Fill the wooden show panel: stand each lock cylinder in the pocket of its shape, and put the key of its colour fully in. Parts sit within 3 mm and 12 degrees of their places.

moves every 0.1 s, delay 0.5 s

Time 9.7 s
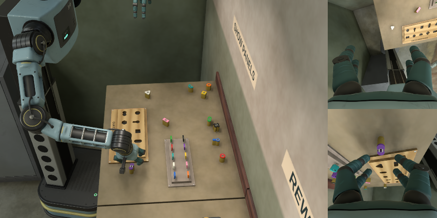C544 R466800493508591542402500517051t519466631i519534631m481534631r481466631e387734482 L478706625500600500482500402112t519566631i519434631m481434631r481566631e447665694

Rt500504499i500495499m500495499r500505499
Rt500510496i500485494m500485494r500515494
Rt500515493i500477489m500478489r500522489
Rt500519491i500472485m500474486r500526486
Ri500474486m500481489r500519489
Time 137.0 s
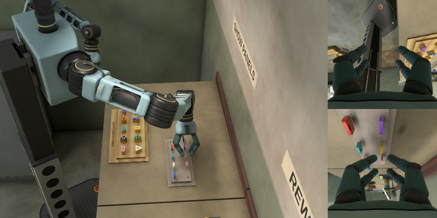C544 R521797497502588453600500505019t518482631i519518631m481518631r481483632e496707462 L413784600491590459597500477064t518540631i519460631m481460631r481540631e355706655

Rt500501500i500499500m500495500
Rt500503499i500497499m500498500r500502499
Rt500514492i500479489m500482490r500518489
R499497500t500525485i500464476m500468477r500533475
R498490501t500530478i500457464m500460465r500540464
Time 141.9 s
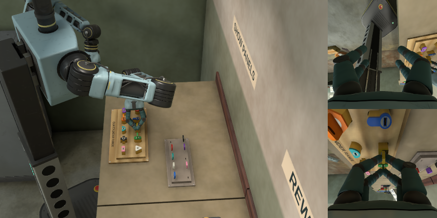C544 R469800537506588453600497506000t519495630i519510631m481506630r481496630e496721499 L413784600491590458597500477064t518540631i519460631m481460631r481540631e355706655

hold
R500503498t501515492i500475486m500478486r500523486
R500502498t501500500i500499500m500499500r500499500
R500501498t500498500i500502500m500502500r500498500
R500500498t500496500i500504500m500504500r500496500
R500495498t500489501i500510500m500510500r500489500
R501488497t501487500i500511499r500489500
R508481492t501490500i500505499m500508500
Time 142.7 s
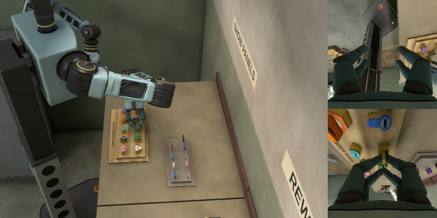C544 R469800537506588454600496506000t518495630i519510631m481506630r481496630e496721499 L413784600491590458597500477064t518540631i519460631m481460631r481540631e355706655

R518479485t500496500i500500499r500495500
R533483474500501501500i500498500
R546490465
R555496459500501502500r500499500
R559499456
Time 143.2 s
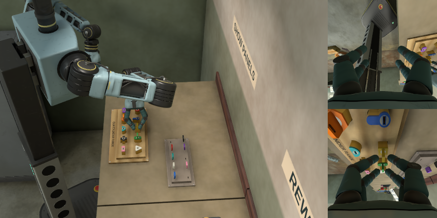C544 R470798537506588453600497506021t518483631i519520631m481515631r481485631e497720499 L413784600491590458597500477064t518540631i519460631m481460631r481540631e355706655

R558500455
R556501458499500501500e497484464
R545504465
R534507475
R519509485
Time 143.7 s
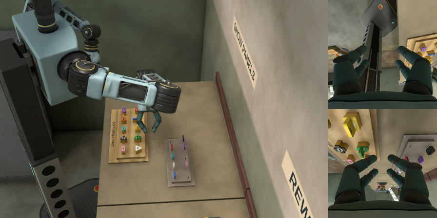C544 R486793524504588453600499505022t518481631i519519631m481518631r481482631e500713484 L413784600491590458597500477064t518540631i519460631m481460631r481540631e355706655

R508508493
hold
hold
hold
hold
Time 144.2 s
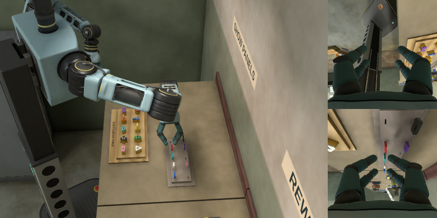C544 R506795509502588453600501505022t518481631i519519631m481518631r481482631e499707470 L413784600491590458597500477064t518540631i519460631m481460631r481540631e355706655

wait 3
R499509500t500504500i500496500m500496500r500505500
R498517500
R498521500t500504500i500496500
R498518500501500500500t500504500i500496500m500496500r500505500
R498511499t500504500i500496500m500496500r500505500
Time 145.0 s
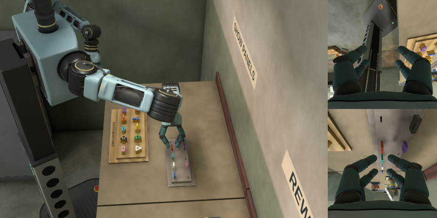C544 R508796508502588453600500505022t518481631i519519631m481518631r481482631e499708469 L413784600491590458597500477064t518540631i519460631m481460631r481540631e355706655

Rt500504500i500496500
R499501499t500504500i500496500m500496500r500505500
Rt500504500i500496500m500496500r500505500
Rt500504500i500496500m500496500r500505500
Rt501500500i500500501m500496500r500504500
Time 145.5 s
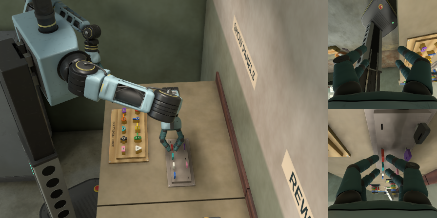C544 R507803508502588453600500505012t518486631i519514631m481514631r481487631e499711472 L413784600491590458597500477064t518540631i519460631m481460631r481540631e355706655

Rm500496500
R499499499t500505498i500491496m500493497r500508496
R499496499t500518491i500474485m500476486r500524485
R499491500t500527483i500461471m500464471r500537470
R495482507t500529480i500459466m500461466r500540465
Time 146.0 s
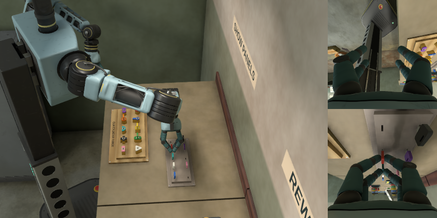C544 R507804508502588453600500505003t518491631i519510631m481509631r481494631e498711472 L413784600491590458597500477064t518540631i519460631m481460631r481540631e355706655

R487472517r500539465
R477468532t500527482m500462467
R468473545
R462482555
R458491559
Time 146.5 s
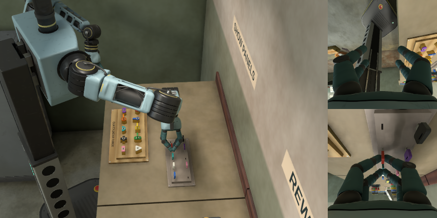C544 R507802508502588453600500505000t519494630i519509631m481506630r481496630e498711471 L413784600491590458597500477064t518540631i519460631m481460631r481540631e355706655

R457496560
R456499561
R456500560
R456500561
R459500558
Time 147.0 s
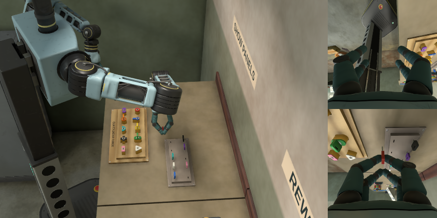C544 R496791525503588453600500505000t519494630i519508631m481505630r481496630e500709480 L413784600490591459597500477064t518540631i519460631m481460631r481540631e355706655

R462499553
R470500541
R480503527
R490505513
R496506504
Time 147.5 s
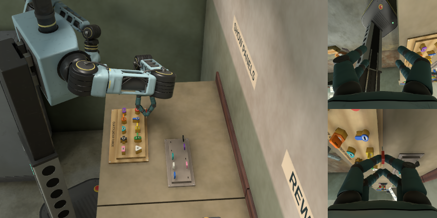C544 R478791552502588452600500505000t519494630i519508631m481505630r481496630e497716506 L413784600490591459597500477064t518540631i519460631m481460631r481540631e355706655

hold
R500502499
R500501499
hold
hold
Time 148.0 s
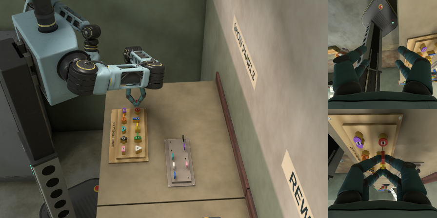C544 R468792566502588453600500505000t519494630i519508631m481505630r481496630e488719522 L413784600491590458597500477064t518540631i519460631m481460631r481540631e355706655

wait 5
R500499498
hold
hold
hold
R500500498
R500502498501498498500
R501504498502496496500
R500505499
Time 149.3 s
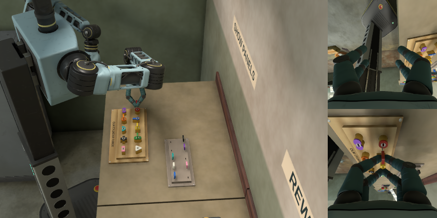C544 R468793566502588453600500505000t519494630i519508631m481505630r481496630e488719523 L413784600491590458597500477064t518540631i519460631m481460631r481540631e355706655

R500505499501497498500
R500505499
R500505499
R500505499
R499506498
R499506498
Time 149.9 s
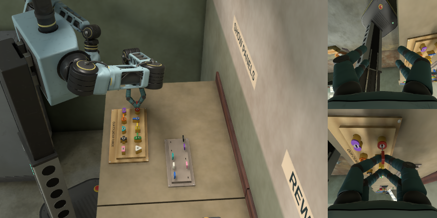C544 R469794566507589455600497509000t519494630i519508631m481505630r481496630e488719523 L413784600491590458597500477064t518540631i519460631m481460631r481540631e355706655

R500506498
R500506499
R500507499
R500507499
R500507498
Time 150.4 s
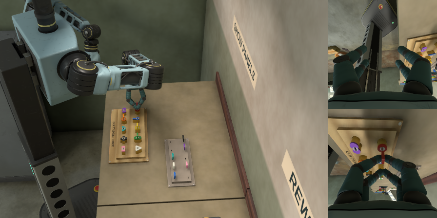C544 R469797566507589455599496510000t519494629i519508631m481505630r481496630e487720523 L413784600491590458597500477064t518540631i519460631m481460631r481540631e355706655

R500506498
R500506498
hold
hold
R500504498
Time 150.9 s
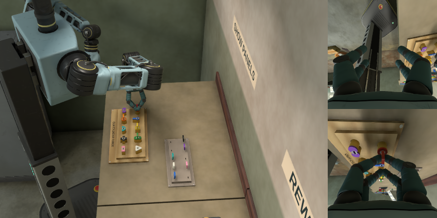C544 R469799566508589455599496510000t519494630i519508631m481505630r481496630e486721524 L413784600491590458597500477064t518540631i519460631m481460631r481540631e355706655

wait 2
R500502498t500514492i500476486m500478486r500523485
R500501498t501500500i500500501m500501500r500501500
Rt500498500i500502500m500502500r500498500
R500499498t500496500i500504500m500504500r500496500
R500494498t500491500i500509499m500508500r500488500
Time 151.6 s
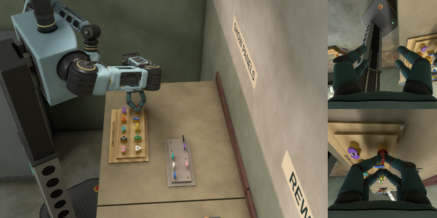C544 R469800567508589455599496510000t518494629i519508630m481506630r481496630e486722524 L413784600491590458597500477064t518540631i519460631m481460631r481540631e355706655

R501486496t500488501i500510500m500509500
R509478490500501500500t500492501i500506500r500490500
R519474481t500497501
R535479468499501501500r500497500
R548488458499501501500
R556495451499502501500m500501500
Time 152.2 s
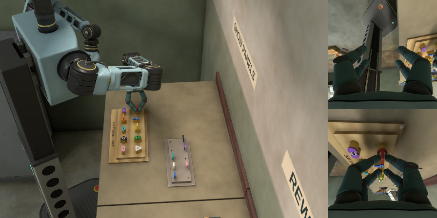C544 R469799566508589455599496510012t519487630i519515631m481512630r481489631e486722524 L413784600491590458597500477064t518540631i519460631m481460631r481540631e355706655

R559498448499502501500
R559499446499502501500
R559500446499502501500
R559500447
R558501449499501501500
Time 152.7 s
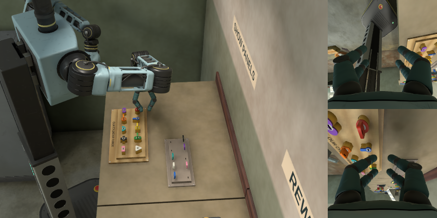C544 R481792556506589455600497508021t519482631i519519631m481518630r481482631e494716513 L413784600491590458597500477064t518540631i519460631m481460631r481540631e355706655

R551505454499501501500
R541511463
R526513476
R513512488
hold
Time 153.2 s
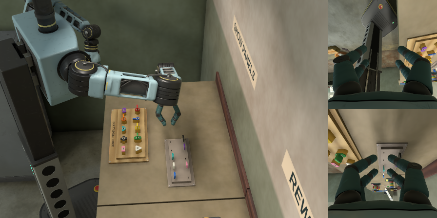C544 R507791533503589454600499505021t519482631i519519631m481518631r481482631e501710491 L413784600491590458597500477064t518540631i519460631m481460631r481540631e355706655

R500503499
hold
hold
hold
hold
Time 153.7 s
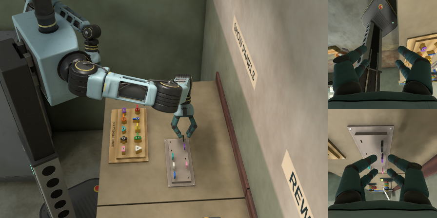C544 R520796521502588453600500505021t519482631i519519631m481518631r481482631e501710482 L413784600491590458597500477064t518540631i519460631m481460631r481540631e355706655

hold
hold
hold
R499500500
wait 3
R498508500500501500500t500505500i500496500m500496500r500504500
R497516500
R497520500500501500500i500496500r500504500
R497518500t500505500i500496500m500496500r500504500
R498511500t500505500i500496500r500504500
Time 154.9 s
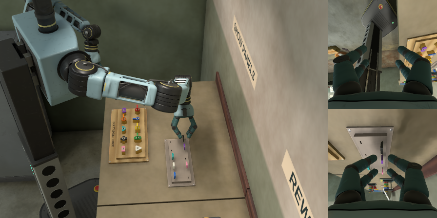C544 R520797521502588453600500505021t519482631i519519631m481518631r481482631e501710482 L413784600491590458597500477064t518540631i519460631m481460631r481540631e355706655

Ri500496500m500496500r500504500
R499501499t500505500i500496500m500496500r500504500
Rt500505500i500496500r500504500
Rt500503500i500498500m500496500r500504500
Rt500499500i500501500m500496501r500504501
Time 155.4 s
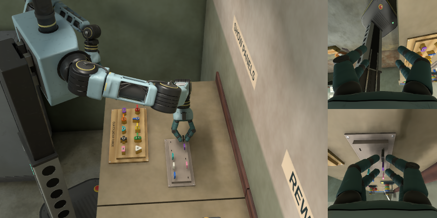C544 R520803521501588453600500503010t519488631i519514631m481514631r481486631e500713485 L413784600491590458597500477064t518540631i519460631m481460631r481540631e355706655

Rr500504501
R500499499m500496500r500504500
R500496499t500513494i500481491m500484491r500516491
R499490499t500524486i500466479m500469478r500531477
R495481499t500530479i500458466m500461465r500540464
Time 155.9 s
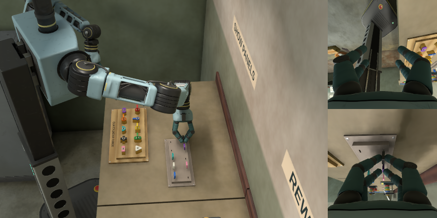C544 R520804521502588453600500504003t519493632i519512632m481509631r481492631e500714485 L413784600491590458597500477064t518540631i519460631m481460631r481540631e355706655

R487469499r500538465
R471461499t500528481r500538466
R453458499m500463467
R437465499e501486487
R428476498
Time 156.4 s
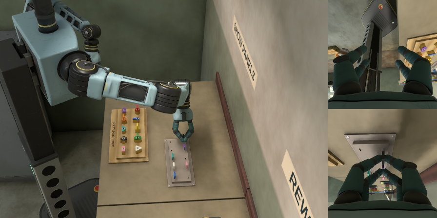C544 R520802521502588453600500504000t519494630i519510630m481505630r481496630e500713485 L413784600491590458597500477064t518540631i519460631m481460631r481540631e355706655

R423488498499500501500
R422495498
R422499498
R421503498
R427509497500500501500
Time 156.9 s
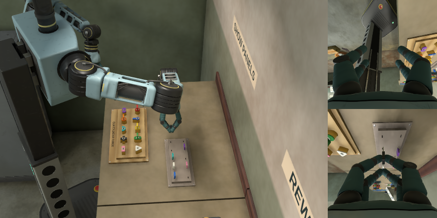C544 R503787522503589454600499504000t519495630i519510630m481505630r481496630e501707478 L413784600490590458597500477064t518540631i519460631m481460631r481540631e355706655

R436517497
R452520498500500501500
R471519499
R486513499
R495507499
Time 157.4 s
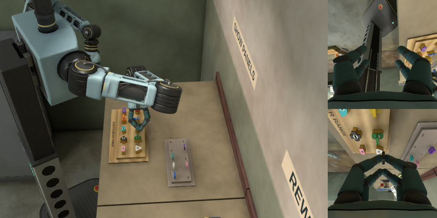C544 R471785521503588453600499505000t519495630i519510630m481505630r481496630e500710481 L413784600490590458597500477064t518540631i519460631m481460631r481540631e355706655

hold
hold
hold
hold
hold
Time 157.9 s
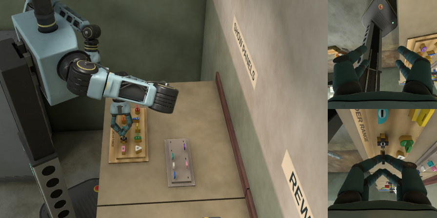C544 R455792521502588453600500505000t519495630i519510630m481505630r481496630e498719490 L413784600491590458597500477064t518540631i519460631m481460631r481540631e355706655

hold
R499501499499499499500
R499502500497499499500
R499504501496498499500
R500506501
R500507500
R500507499
R500506499
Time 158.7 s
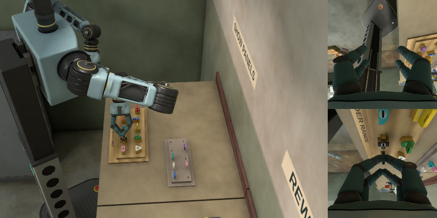C544 R455793521503588453600500505000t519495630i519510630m481505630r481496630e498719490 L413784600491590458597500477064t518540631i519460631m481460631r481540631e355706655

R500506499
R500506499
R499506499
R499506499
R499506499
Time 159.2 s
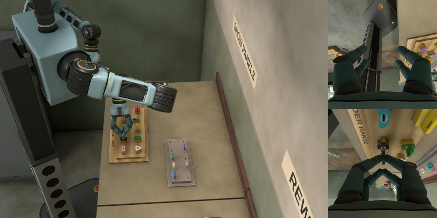C544 R455796522504586450600499507000t519495630i519510630m481505630r481496630e497721493 L413784600491590458597500477064t518540631i519460631m481460631r481540631e355706655

R500506498t500527482i500458465
R500507498
R500507498
R499506499
R499505499
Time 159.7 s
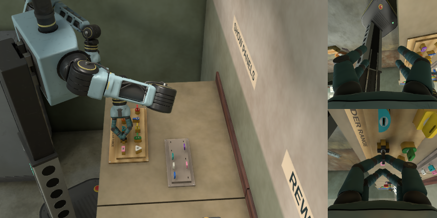C544 R455798522504586450600499507000t519495630i519510630m481505630r481496630e497722494 L413784600491590458597500477064t518540631i519460631m481460631r481540631e355706655

hold
hold
R500503498t500521487i500466476m500469477r500531476
R500501499t500507497i500487494m500488494r500512494
Rt500499500i500501500m500501500r500499500
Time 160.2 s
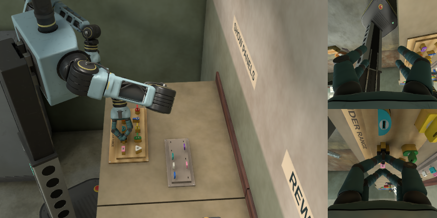C544 R455800522504586450600499507000t518495630i519509630m481505630r481496630e496723494 L413784600491590458597500477064t518540631i519460631m481460631r481540631e355706655

R500499498t500497500i500503500m500503500r500497500
R500493498t500495500i500505500m500505500r500495500
R503486497t500489500i500511500m500510500r500489500
R513478493t500489500m500510500
R526475486501501500500t500493501i500503500r500492500
R545480478
R560489470501501500500r500498500
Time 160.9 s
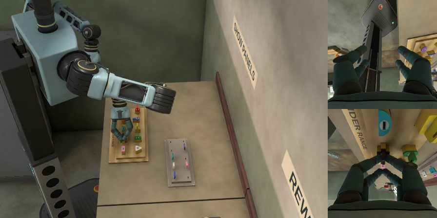C544 R455800522504587450600499507003t518493630i519512631m481507631r481493631e496723494 L413784600491590458597500477064t518540631i519460631m481460631r481540631e355706655

R570496466
R574499464501501500500
R575500464
R573501464501501500500
R565505468
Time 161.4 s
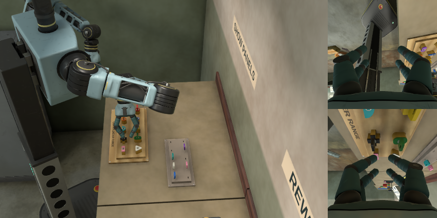C544 R463792518504587451600499506022t518482631i519520631m481517631r481483631e499716485 L413784600491590458597500477064t518540631i519460631m481460631r481540631e355706655

R554510473501500499500
R535513482
R519513490
hold
R501504499
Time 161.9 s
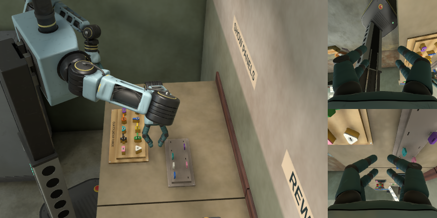C544 R493792504502588452600501504021t518482631i519518631m481518631r481482631e497706463 L413784600491590458597500477064t518540631i519460631m481460631r481540631e355706655

hold
hold
hold
hold
hold
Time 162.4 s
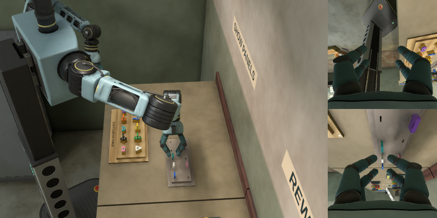C544 R508796496502588453600500504021t518482631i519518631m481518631r481482631e495705459 L413784600491590459597500477064t518540631i519460631m481460631r481540631e355706655

R498508500t500505500i500496500m500496500r500505500e503500507
R497516500500499500500e504504511
R497520500e503507510
R498518500t500505500i500496500m500496500r500505500
R498512500t500505500r500505500
Rt500505500i500496500m500496500
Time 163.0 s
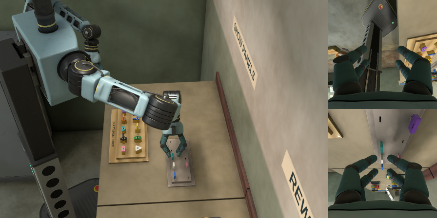C544 R508796496502588453600500504020t518482631i519518631m481518631r481482631e495705459 L413784600491590459597500477064t518540631i519460631m481460631r481540631e355706655

Rt500505500i500496500m500496500r500505500
Rt500505500r500505500
Rt501500500i500501500m500496500r500505500
Ri500501500m500496501
hold
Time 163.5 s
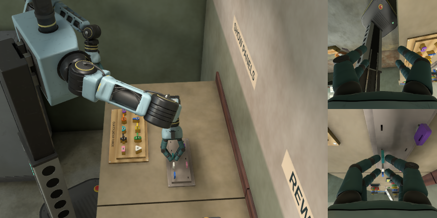C544 R508803496502588453600500505007t518490631i519513631m481513631r481489631e496708462 L413784600491590459597500477064t518540631i519460631m481460631r481540631e355706655

R500499499m500495500
R499495499t500512494i500483492m500484491r500518490
R499490499t500523487i500467480m500469478r500533477
R495480503t500530479i500459467m500460464r500541462
R488469508t500528481i500460468m500461466r500540464
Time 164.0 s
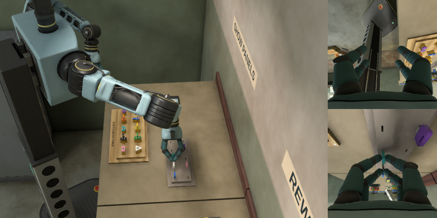C544 R508804496503588453600500505005t519492631i519513631m481508631r481494631e496708463 L413784600491590458597500477064t518540631i519460631m481460631r481540631e355706655

R474463518m500462466
R459462529
R447470538
R440481543
R437491545e512512552
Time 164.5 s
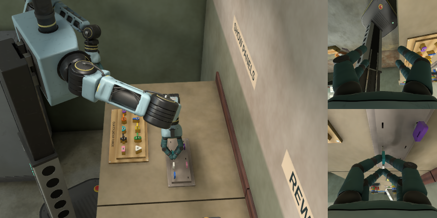C544 R507799497503588453600500505000t519495629i519510630m481505630r481496630e496707461 L413784600490590458597500477064t518540631i519460631m481460631r481540631e355706655

R436497546e510514559
R435500546
R435501545
R439506542
R446513537
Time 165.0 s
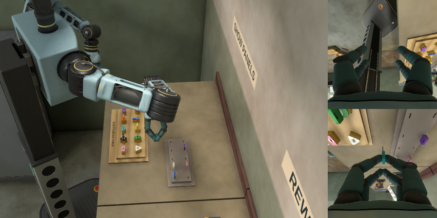C544 R488787511503588453600499505000t519495629i519510630m481505630r481496630e498705467 L413784600490590459597500477064t518540631i519460631m481460631r481540631e355706655

R459517527
R475516516
R488512507
hold
hold
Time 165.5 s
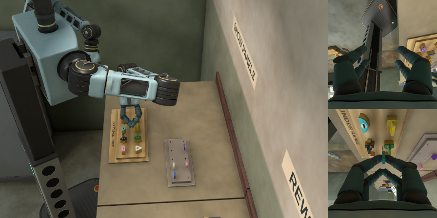C544 R463788530503588453600499506000t519495629i519510630m481505630r481496630e500713493 L413784600490590459597500477064t518540631i519460631m481460631r481540631e355706655

hold
R499500499
hold
hold
hold
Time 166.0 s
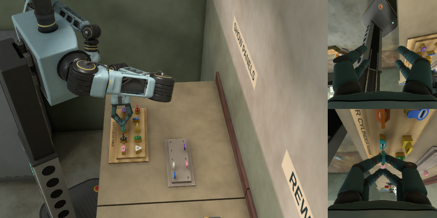C544 R454793536503588453600500505000t519495629i519510630m481505630r481496630e496719504 L413784600491590458597500477064t518540631i519460631m481460631r481540631e355706655

hold
hold
R500500498t499526482
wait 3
R499501498501500499500
R499503497501498496500
R499505497501498495500
R499506498
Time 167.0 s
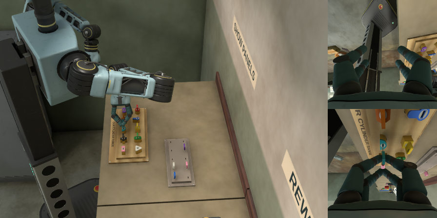C544 R454793536503588453600500505000t518495629i519510630m481505630r481496630e496719504 L413784600491590458597500477064t518540631i519460631m481460631r481540631e355706655

R499506498
R499506499
R500506499
R500506499
R500506498
R500506498
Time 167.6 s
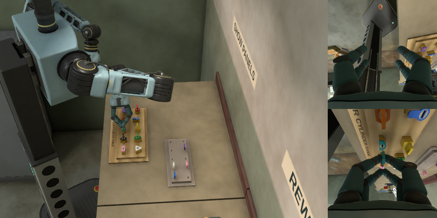C544 R454794536507588454600495507000t518495629i519510630m481505630r481496630e495720505 L413784600491590458597500477064t518540631i519460631m481460631r481540631e355706655

R500506498
R499506499
R499506499
R499506499t500526483i500460467
R500506498
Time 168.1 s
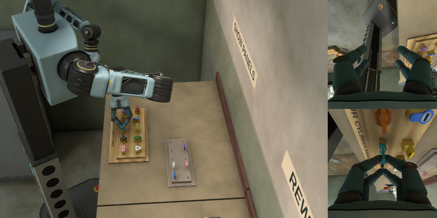C544 R454797536507588454600495507000t518495629i519510630m481505630r481496630e495721506 L413784600491590458597500477064t518540631i519460631m481460631r481540631e355706655

R500506498
R500505499
hold
R500505498
hold
